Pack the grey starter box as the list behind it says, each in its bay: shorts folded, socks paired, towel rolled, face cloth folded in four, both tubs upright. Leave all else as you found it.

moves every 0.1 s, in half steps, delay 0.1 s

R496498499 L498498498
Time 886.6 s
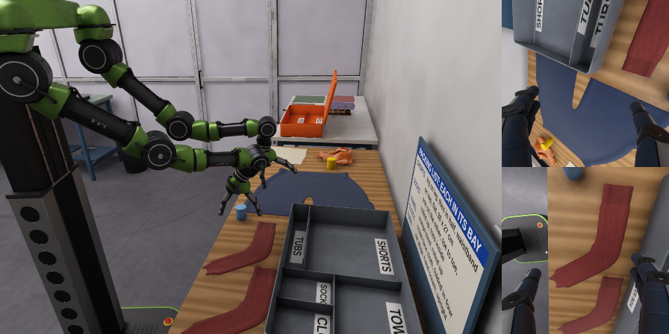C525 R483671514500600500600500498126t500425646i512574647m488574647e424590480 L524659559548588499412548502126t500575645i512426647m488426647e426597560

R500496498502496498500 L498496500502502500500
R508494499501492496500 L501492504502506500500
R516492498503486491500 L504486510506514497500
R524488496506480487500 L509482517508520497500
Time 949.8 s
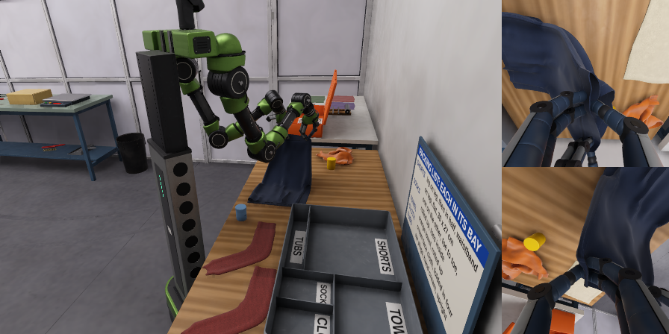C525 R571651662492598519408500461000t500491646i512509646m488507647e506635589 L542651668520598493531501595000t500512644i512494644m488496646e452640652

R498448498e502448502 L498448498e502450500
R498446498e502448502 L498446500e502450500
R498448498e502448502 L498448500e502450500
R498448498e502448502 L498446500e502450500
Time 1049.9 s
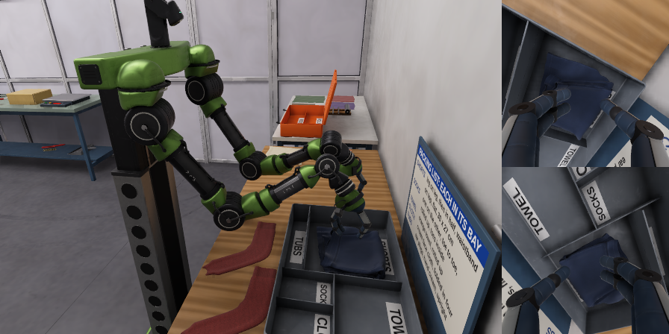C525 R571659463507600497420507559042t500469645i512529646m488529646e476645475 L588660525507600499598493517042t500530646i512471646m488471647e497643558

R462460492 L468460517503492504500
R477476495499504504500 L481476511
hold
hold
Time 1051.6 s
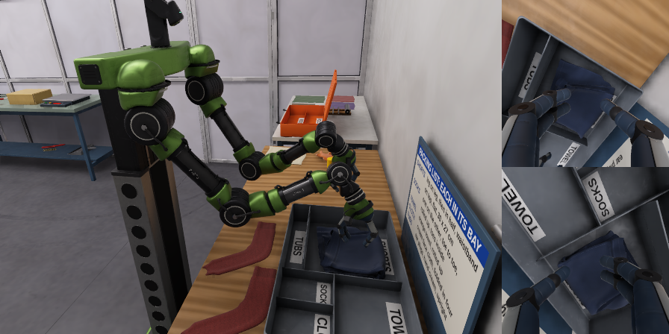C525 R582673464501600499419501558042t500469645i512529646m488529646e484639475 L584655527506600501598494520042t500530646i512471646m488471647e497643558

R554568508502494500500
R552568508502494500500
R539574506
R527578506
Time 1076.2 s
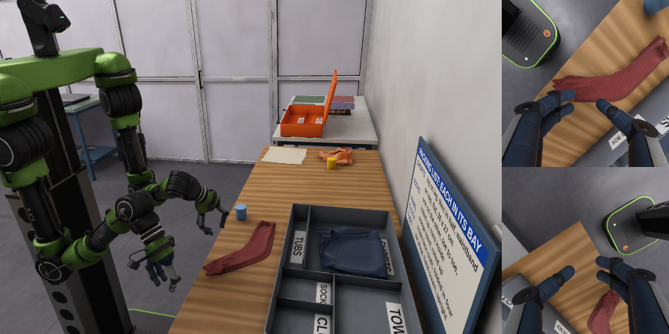C525 R434665417500600500422500562030t500476645i512523647m488523646e351659440 L460674493516598507590482540031t500524645i512477646m488477647e383659541

hold
hold
L498498502
hold
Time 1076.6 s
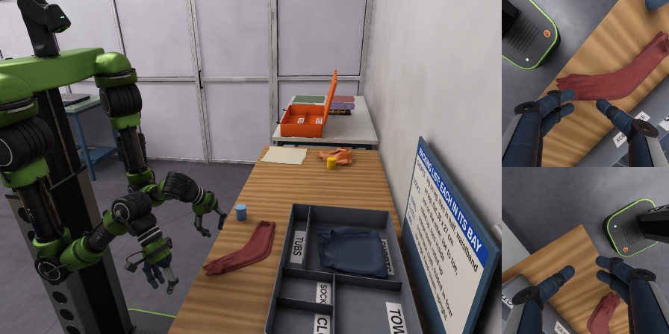C525 R434664416500600500421500562030t500476645i512523647m488523646e351659440 L459675493516599507591483539031t500524645i512477646m488477647e383659541

hold
R498500502 L498500502
R499500504 L499500504
hold
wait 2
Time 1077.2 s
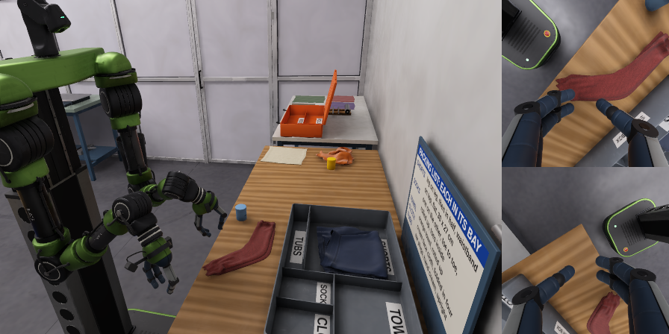C525 R434665417500600500422500562030t500476645i512523647m488523646e351659440 L459675493516599507591483539031t500524645i512477646m488477647e383659541

L495508495498500500500t500502500i500498500m500498500
L492518489498500502500
L487532482499500504500t500502500
L484542476497500507500
L481552471497498507500
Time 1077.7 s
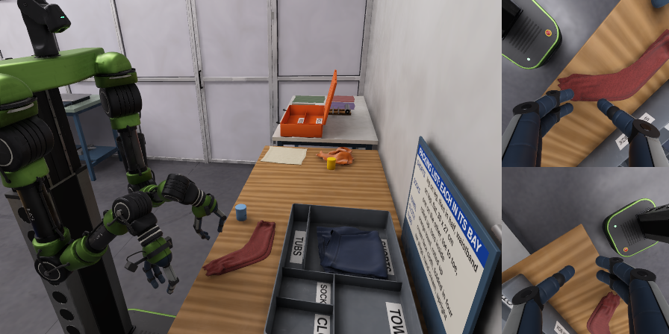C525 R434665417500600500421500562030t500476645i512523647m488523646e351659440 L458679491514599506591485539034t500526645i512475646m488475647e383659542

L479558469495498507500
L477562467495498509500
L479564469495498509500
L482566473497500507500
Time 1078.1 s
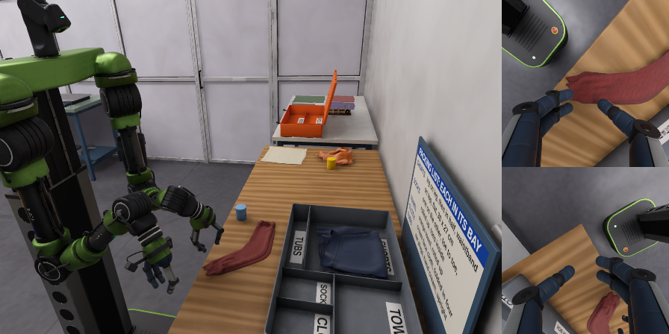C525 R434665417500600500422500562030t500476645i512523647m488523646e351659440 L454689485509599504591490540035t500527645i512475646m488475647e383659541

L487568480497500507500
L490568489
L495562497
L496550499498500502500
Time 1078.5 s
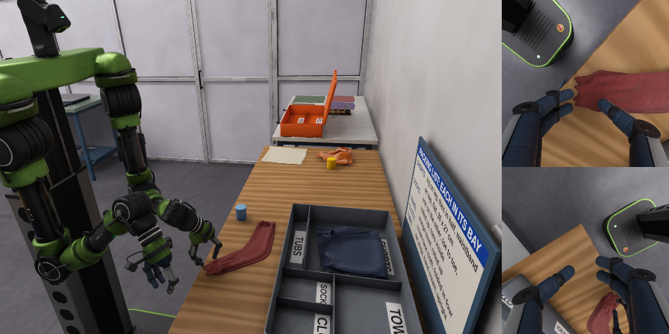C525 R434665417500600500421500562030t500476645i512523647m488523646e351659440 L452702481505600503591494541035t500527645i512475646m488475647e382659541

L498538500
L498522502
hold
hold
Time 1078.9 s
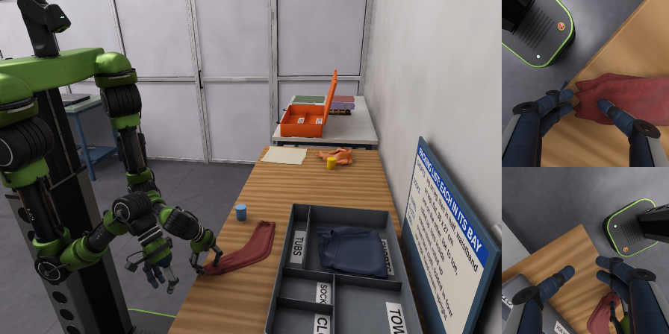C525 R434665417500600500422500562030t500476645i512523647m488523646e351659440 L452708481505600502591495541035t500526645i512475646m488475647e382659542

hold
L500500502t500496500i500504500m500504500
L502500502t500495500m500505500
L503500504500500498500i500504500m500505500
L503500504t500495500i500504500m500505500
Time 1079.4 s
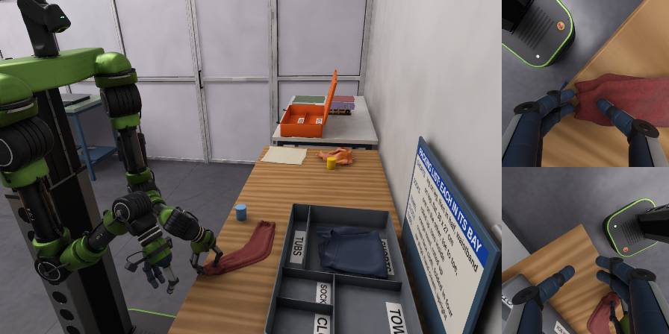C525 R434665417500600500421500562030t500476645i512523647m488523646e351659440 L452708481505600502591495541028t500523645i512478646m488478647e382659542

L503500504t500495500i500504500m500505500
L505500503t500495500i500504500m500505500
L505500503502500498500t500495500i500504500m500505500
L505500503t500495500i500504500m500505500
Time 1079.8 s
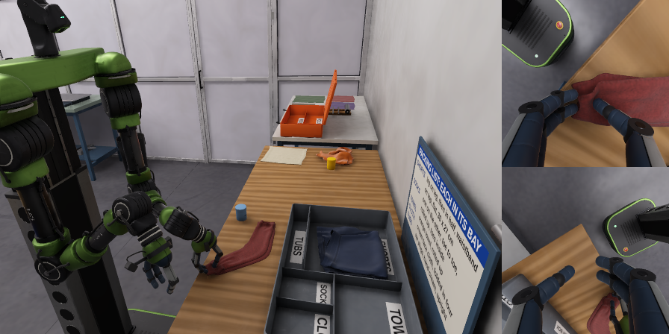C525 R434665417500600500422500562030t500476645i512523647m488523646e351659440 L453708482506600502591494541018t500518646i512482646m488484647e382659542

Lt500495500i500504500m500505500
L502500502t500495500i500504500m500506500
L503500504500500498500t500495500i500504500m500506500
L505500503t500495500i500505500m500506500
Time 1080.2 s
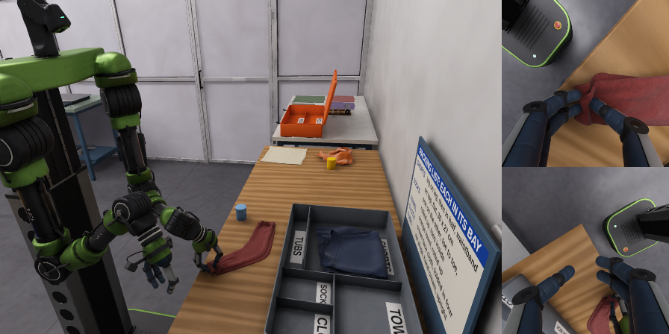C525 R434665417500600500421500562030t500476645i512523647m488523646e351659440 L454708482507600503591493541009t500513646i512486646m488489647e382659542

Lt500495500i500505500m500506500
L502502502t500494500i500505500m500506500
L502502502t500494500i500505500m500507499
L500502502t500499500i500506500m500507499
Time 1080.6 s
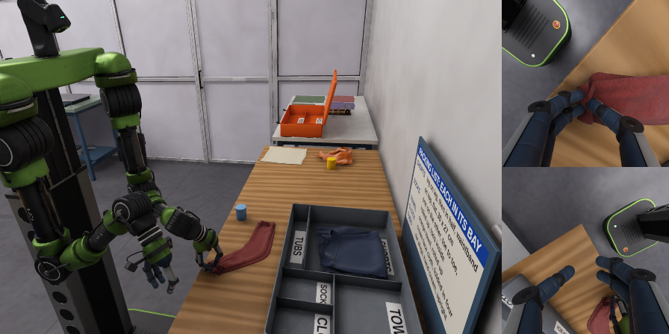C525 R434665417500600500421500562030t500476645i512523647m488523646e351659440 L455708482507600503591492541001t500509646i512490647m488493648e382659542

L498502502500500500500t500500499i500507499m500505498
Li500508499
Li500508499
Lt500488495i500508496m500511495
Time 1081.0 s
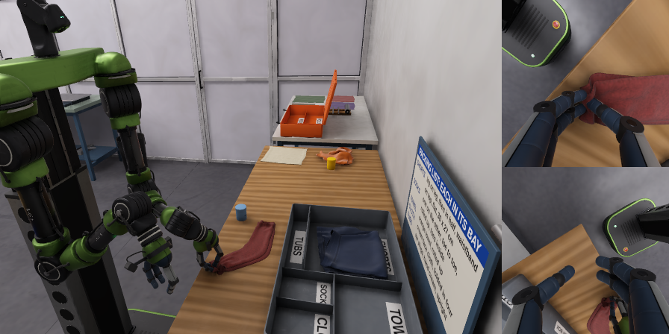C525 R434665417500600500422500562030t500476645i512523647m488523646e351659440 L455708482508600503591492541000t500511646i512495648m488495648e382659542

Lt500479490i500514492m500518492
Lt500472484i500520488m500523488
hold
hold
L498502500
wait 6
L498500502
L500496502499500504500
L500492502495500509500
L502490502494500513500
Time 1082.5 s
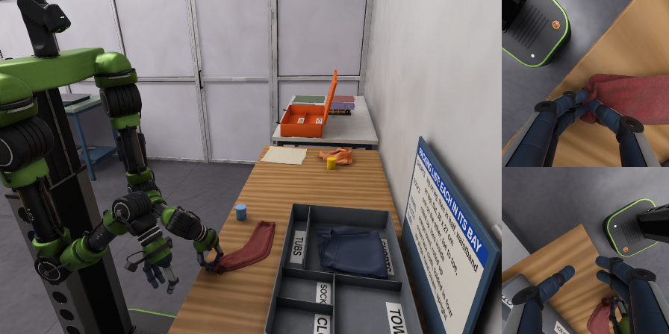C525 R434665417500600500422500562030t500476645i512523647m488523646e351659440 L455708483506600503591493541000t500509646i512496647m488496648e383659541

L502486502494500513500
L502484502492500515500
L502484502492500515500
L502484502493500517500
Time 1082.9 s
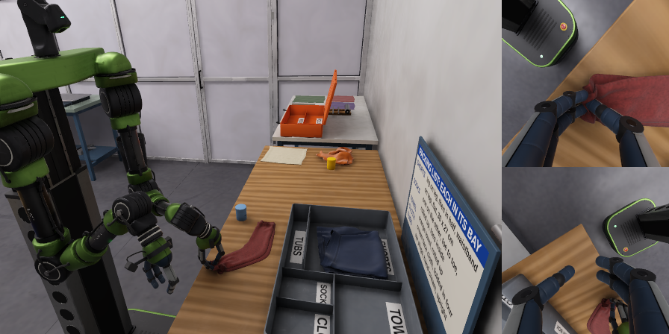C525 R434665417500600500422500562030t500476645i512523647m488523646e351659440 L456706483497600499591503541000t500509646i512496647m488496648e384659540

L503484504493500517500
L503484504493500517500
L503486504492500515500
L504488501492500515500
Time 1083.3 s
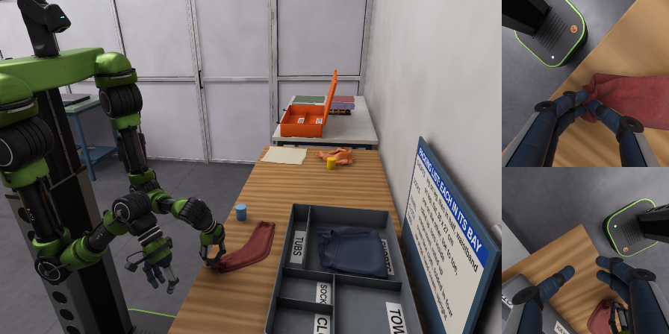C525 R434665417500600500421500562030t500476645i512523647m488523646e351659440 L456703483487599494590515540000t500509645i512496647m488496648e387658539

L505494503493500517500
L505496505493500517500i500519489
L505498505493500517500
L505498503492500515500
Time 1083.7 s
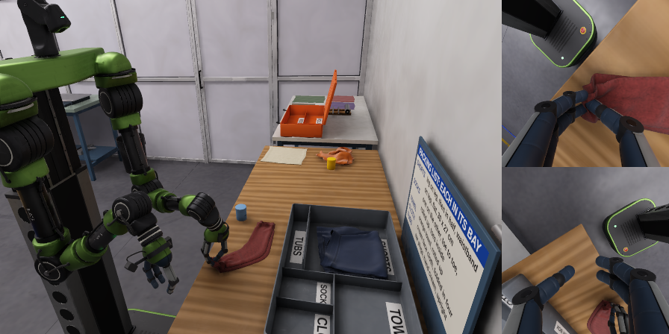C525 R434665417500600500422500562030t500476645i512523647m488523646e351659440 L457702483477597489588526539000t500509645i512496647m488496648e390658537

L505498503495500517500
L507498505495500517500
L507496505492500515500
L507498505492500515500
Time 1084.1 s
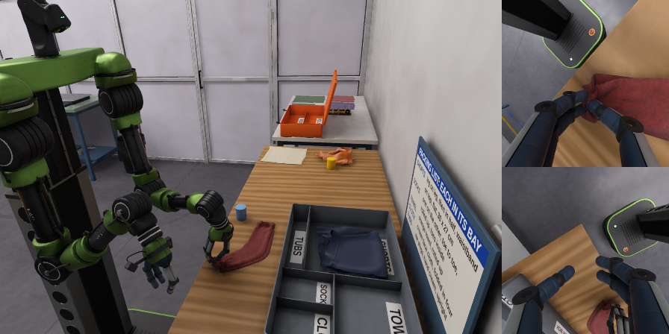C525 R434665417500600500422500562030t500476645i512523647m488523646e351659440 L458702484467593486585536538000t500509645i512496647m488496648e394657536

L507498503492500515500
L507498503493500517500
L505498503493500517500
L505498505493500517500
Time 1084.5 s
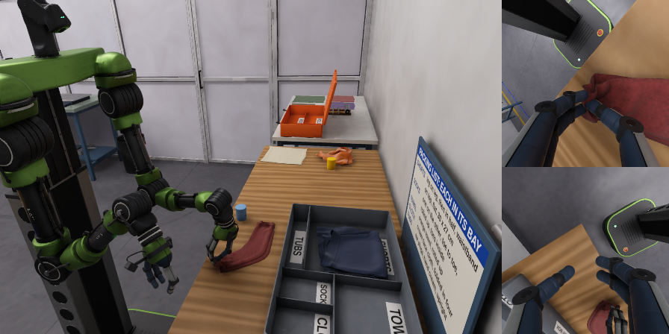C525 R434665417500600500422500562030t500476645i512523647m488523646e351659440 L459701484457588481581547536000t500509645i512496647m488496648e398656535

L507498505492500515500
L507498505492500515500
L507500505492500515500
L507502505493500517500
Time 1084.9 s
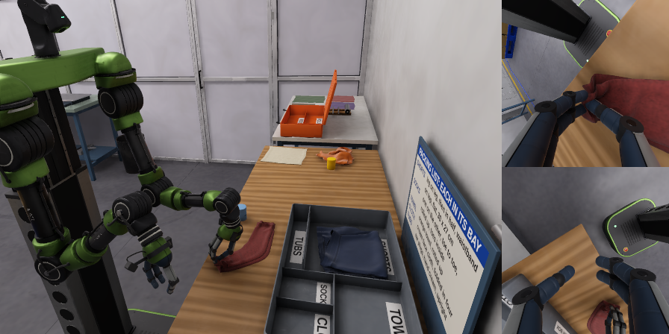C525 R434665417500600500421500562030t500476645i512523647m488523646e351659440 L460701485449583477575556534000t500509645i512495647m488496648e402655534

L507504505493500517500
L509506505492500515500
L509506505492500515500
L509506507492500515500
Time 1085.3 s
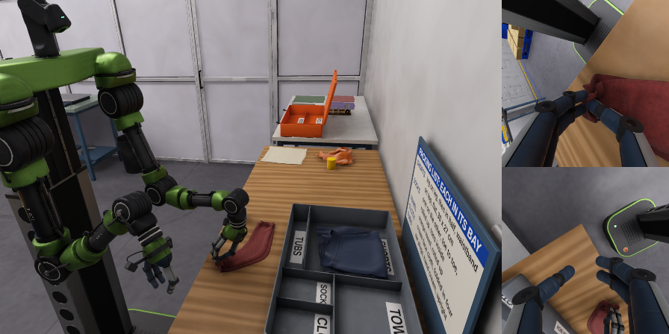C525 R434665417500600500422500562030t500476645i512523647m488523646e351659440 L462702485440576474569565531000t500509645i512495647m488496648e406654533

L509504507492500515500
L509506505493500517500
L509506505493500517500
L509506505492500515500m500523487
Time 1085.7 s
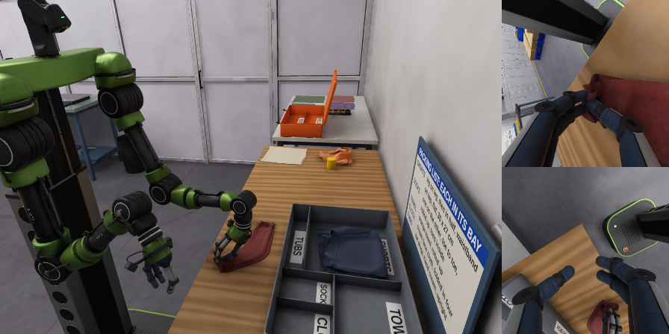C525 R434665417500600500422500562030t500476645i512523647m488523646e351659440 L463703486433568470562574528000t500508645i512495647m488496648e412652533

L509504505494500515500
L507504505494498513500t500475486
L505504505496500511500
L503504504495500507500
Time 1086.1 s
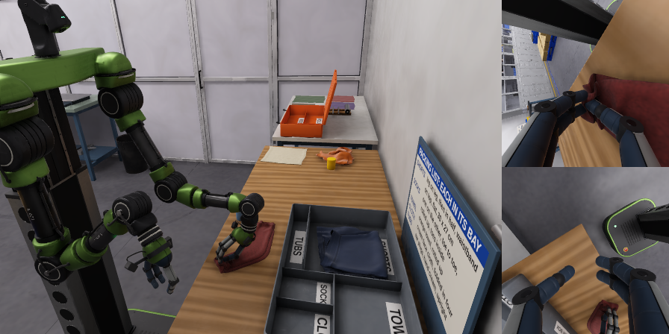C525 R434665417500600500421500562030t500476645i512523647m488523646e351659440 L465704487427560467554580525000t500508645i512495647m488496648e416650532

hold
L500500502
L500498500500500500500
hold
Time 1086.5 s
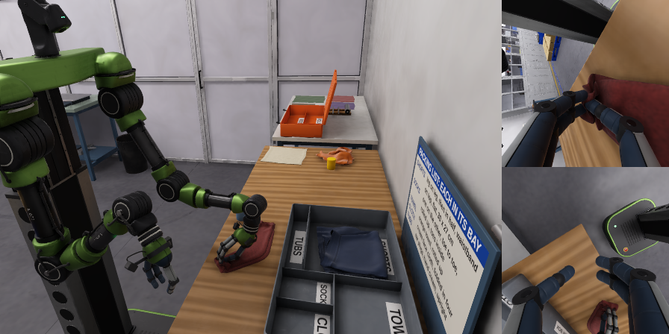C525 R434665417500600500421500562030t500476645i512523647m488523646e351659440 L465704487425557467553582523000t500508645i512495647m488496648e417649532

hold
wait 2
L505500505
L511502506
L516502510
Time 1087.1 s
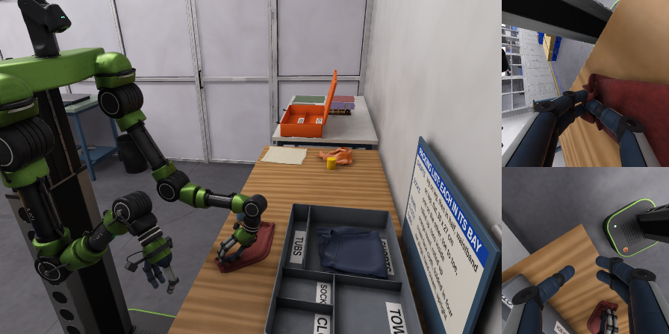C525 R434665417500600500422500562030t500476645i512523647m488523646e351659440 L466704487425557467552582523000t500508645i512495647m488496648e418649532

L515502508
L509502507
hold
hold
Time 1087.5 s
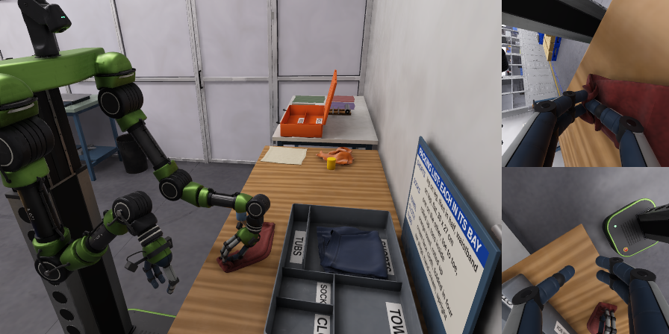C525 R434665417500600500422500562030t500476645i512523647m488523646e351659440 L468705488425557467552582523000t500508645i512495647m488496648e420648532

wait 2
L498498500
L496496499t500480489i500515492m500518490
L496494499t500494496i500502497m500504496
L494492499t500507500i500490499m500490498
L494492499t500511501i500487500m500487499
